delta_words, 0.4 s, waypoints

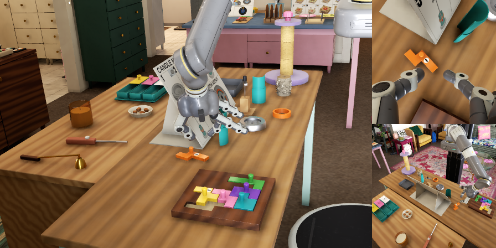R 13 514 1170, 4 89 45, 99 -9 10, 35, tips 0 -30 175, 30 124 157, 0 28 178, -30 123 159. Base. Camera 613, -2 38 92, 100 6 0

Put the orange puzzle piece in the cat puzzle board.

R left 33 down 14 away 44 tipnear 2 open 1t500500500i500500500m500500500r500502498 B500500500
